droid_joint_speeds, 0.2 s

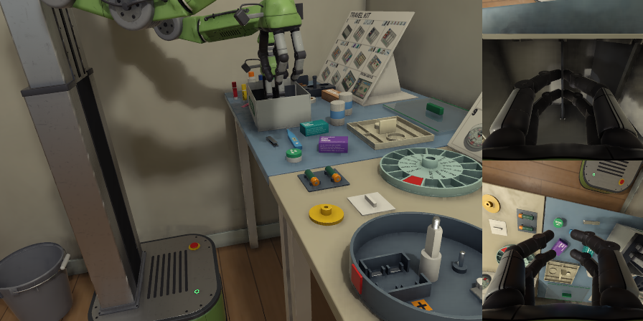R joints 22 -27 84 56 120 149 -6, 434 -340 997, 0 0 -100, -22 97 0, 24, tips 18 -20 147, 18 20 147, -18 20 147, -18 -19 146. L joints -29 4 40 52 38 -115 -29, 488 -24 845, 1 0 -100, 10 99 0, 0, tips 18 6 146, 18 -8 146, -18 -7 146, -18 7 146. Torso joints 788. Base. Camera 247 -1069 1147, 10 91 -41, 98 -16 -11

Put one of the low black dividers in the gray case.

[0.00, 0.00, 0.00, 0.00, 0.00, 0.00, 0.00, 0.80, 0.000, 0.000, 0.000, 0.000, 0.000, 0.000, 0.000, 0.000, 0.000, 0.000, 0.000, 0.000, 0.00, 0.00, 0.00, 0.00, 0.00, 0.00, 0.00, 1.00, 0.000, 0.045, 0.012, 0.000, -0.059, 0.018, 0.000, -0.054, 0.014, 0.000, 0.054, 0.014, 0.000, 0.000, 0.000, 0.00]
